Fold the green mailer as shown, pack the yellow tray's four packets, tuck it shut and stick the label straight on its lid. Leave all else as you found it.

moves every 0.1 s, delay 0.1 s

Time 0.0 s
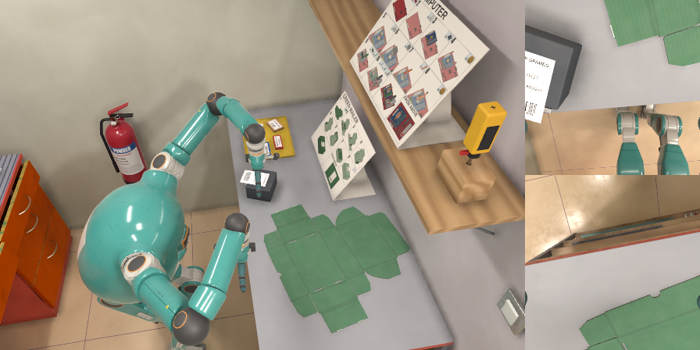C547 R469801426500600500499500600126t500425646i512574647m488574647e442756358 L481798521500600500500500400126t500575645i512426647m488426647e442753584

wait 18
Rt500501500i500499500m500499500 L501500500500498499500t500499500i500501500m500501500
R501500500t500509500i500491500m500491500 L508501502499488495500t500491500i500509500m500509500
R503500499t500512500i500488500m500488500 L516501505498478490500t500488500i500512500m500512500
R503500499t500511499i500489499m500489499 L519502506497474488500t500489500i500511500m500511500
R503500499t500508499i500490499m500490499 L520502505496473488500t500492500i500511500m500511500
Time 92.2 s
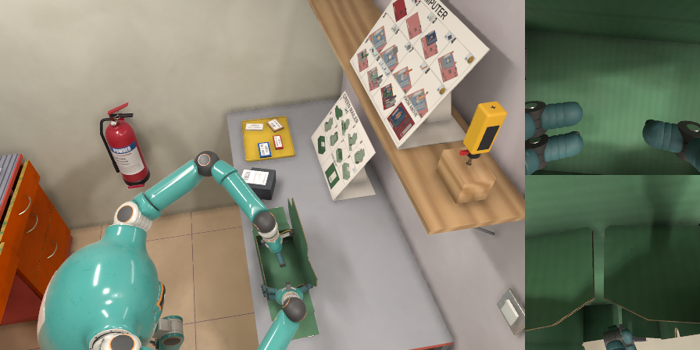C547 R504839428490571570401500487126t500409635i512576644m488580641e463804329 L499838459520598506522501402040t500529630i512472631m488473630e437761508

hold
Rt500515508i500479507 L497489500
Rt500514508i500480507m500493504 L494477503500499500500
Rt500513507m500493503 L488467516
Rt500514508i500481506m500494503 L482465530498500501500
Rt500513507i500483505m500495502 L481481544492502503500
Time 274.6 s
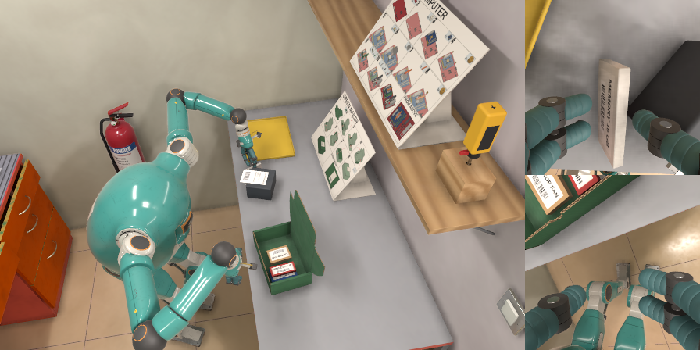C547 R463811431507594534482535408039t500471645i512528646m488528647e409779360 L470840583520592466546461420030t500524645i512477647m488476647e389778629

L501505498
hold
hold
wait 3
L500500501
hold
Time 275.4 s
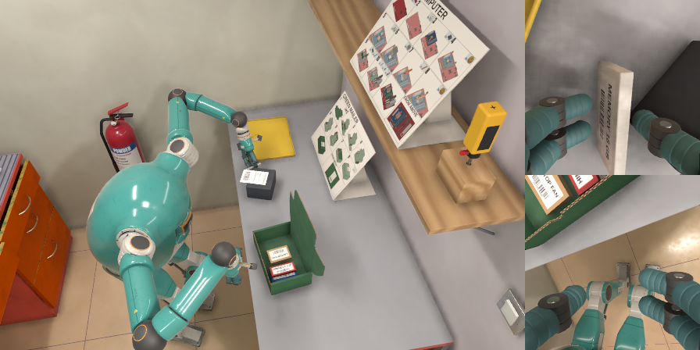C547 R463811431507594534482535408039t500471645i512528646m488528647e409779360 L471843582520592466546461421030t500524645i512477647m488476647e390778629

hold
Lt500498500i500503500m500503500
Lt500496500i500505500m500505500
Lt500496500i500505500m500505500
Lt500496500i500505500m500505500
Lt500496500i500505500m500505500
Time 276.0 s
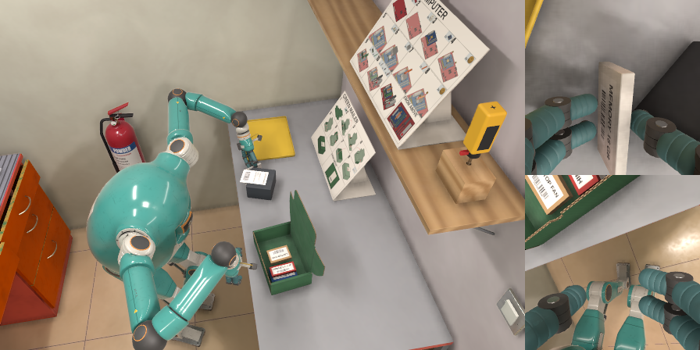C547 R463811431507594534482535408039t500471645i512528646m488528647e409779360 L471843583520592466546461421022t500520645i512481647m488481647e390778629

Lt500496500i500505500m500505500
Lt500496500i500505500m500505500
Lt500496501i500505500m500506500
Lt500496501i500505500m500506500
Lt500501500i500506500m500506500
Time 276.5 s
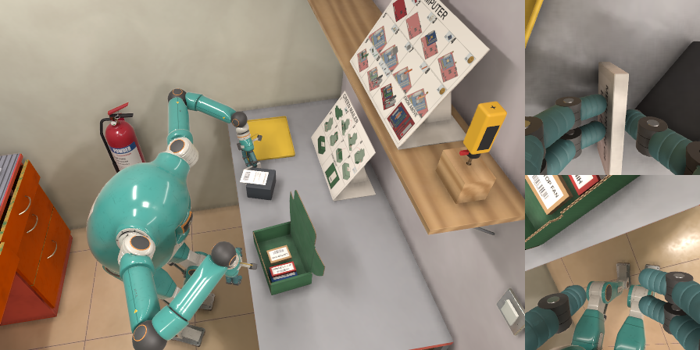C547 R463811431507594534482535408039t500471645i512528646m488528647e409779360 L471843583520592466546461421010t500515646i512488647m488488647e390778629

Lt500496498i500502499m500502499
Lt500491496i500504497m500504497
Lt500487495i500506497m500506497
Lt500489496i500507497m500508497
Li500508496m500509496
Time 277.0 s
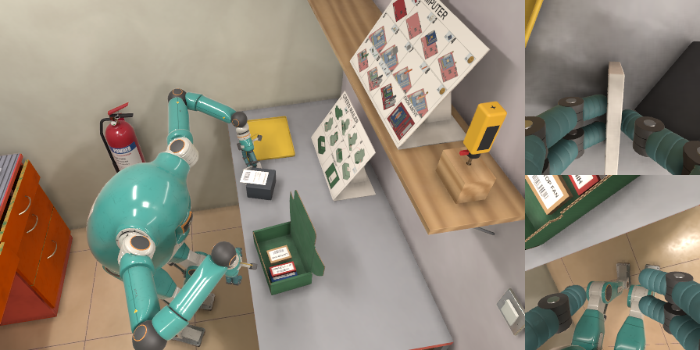C547 R463811431507594534482535408039t500471645i512528646m488528647e409779360 L471843583520592466546461421006t500512645i512489647m488489647e390778629

Lt500491496
hold
Li500508497
hold
hold
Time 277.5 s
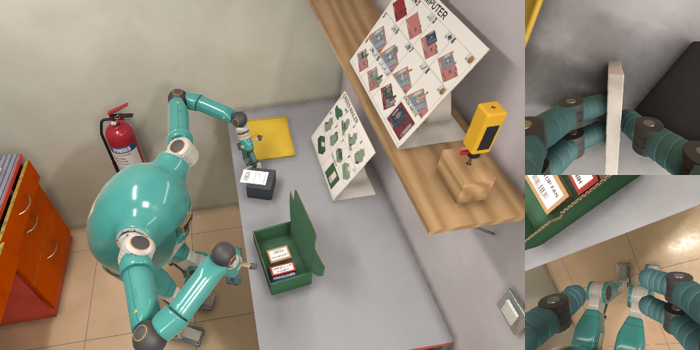C547 R463811431507594534482535408039t500471645i512528646m488528647e409779360 L471843583520592466546461421005t500512645i512489646m488490646e390778629

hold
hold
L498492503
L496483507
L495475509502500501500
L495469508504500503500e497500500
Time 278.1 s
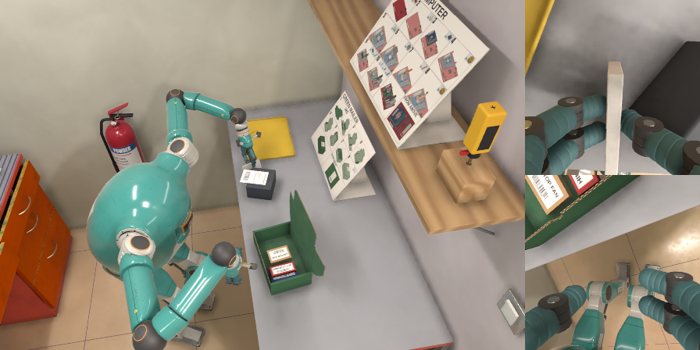C547 R463811431507594534482535408039t500471645i512528646m488528647e409779360 L470838585520592467547461420005t500512645i512489646m488490646e388778629

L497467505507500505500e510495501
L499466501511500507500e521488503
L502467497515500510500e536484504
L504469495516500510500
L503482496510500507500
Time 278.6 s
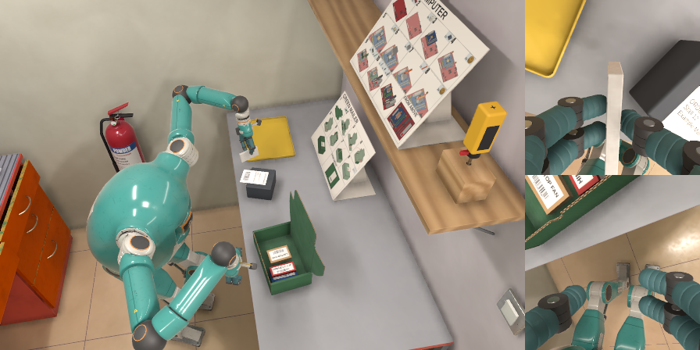C547 R463811431507594534482535408039t500471645i512528646m488528647e409779360 L469820586508599487550484415005t500512645i512489646m488490646e396774630

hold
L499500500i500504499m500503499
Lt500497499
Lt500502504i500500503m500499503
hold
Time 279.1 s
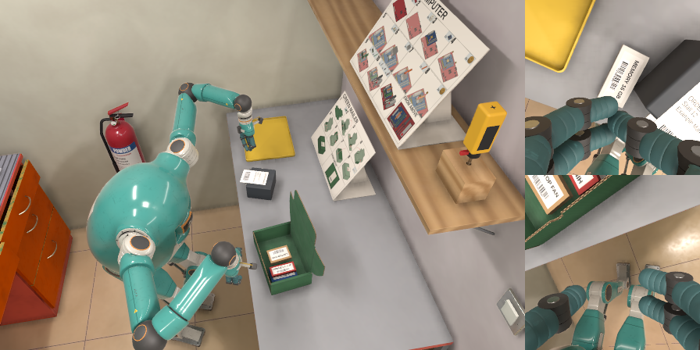C547 R463811431507594534482535408039t500471645i512528646m488528647e409779360 L469817586504600492550491414000t500505642i512496644m488496644e404771629

L502505500497504498500t500500503m500501502
L506514499491510496500t500498499i500502499m500502499
L506515500490510496500t500493497i500506498m500506498
L503507500t500491496i500507497m500507497
Lt500495498i500504498m500504498
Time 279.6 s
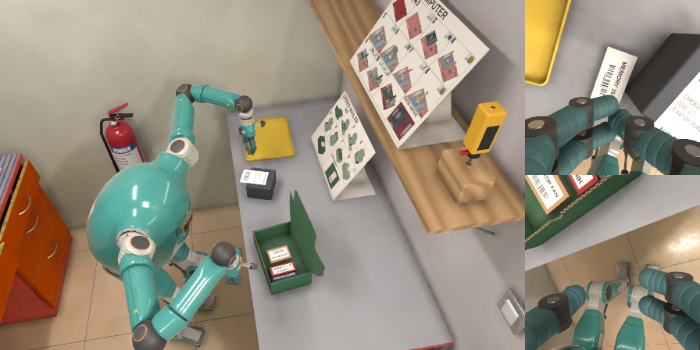C547 R463811431507594534482535408039t500471645i512528646m488528647e409779360 L471822585507598481540480411000t500505645i512497646m488497646e401772630

Lt500499500i500501500m500501500
hold
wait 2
L505510499493507497500i500501499
L509521498486514495500
L510524499484516494500
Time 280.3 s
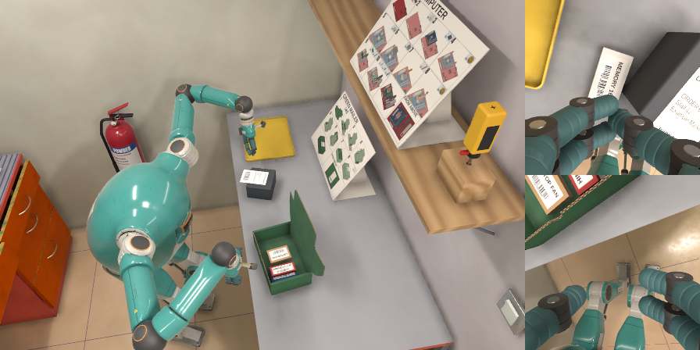C547 R463811431507594534482535408039t500471645i512528646m488528647e409779360 L472823584508597477536475410000t500505646i512496647m488496647e400773630

L509523499485515494500
L506526497486510495500
L504529495487506496500e500510502
L502527495489502497500
L501524496492500498500
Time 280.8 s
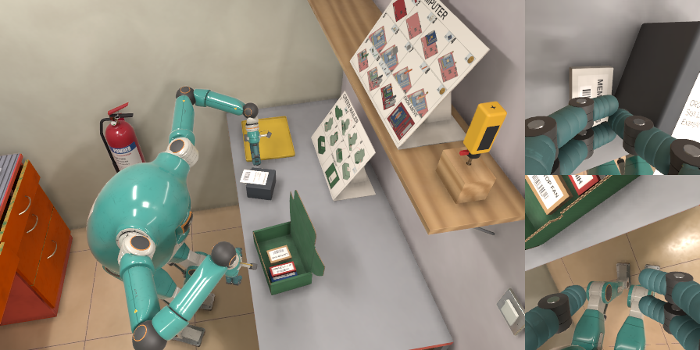C547 R463811431507594534482535408039t500471645i512528646m488528647e409779360 L476837582507585448512448416000t500505646i512496647m488496647e400777630

L500519498496500499500e506496499
L500513499e506492499
L500507500
hold
hold
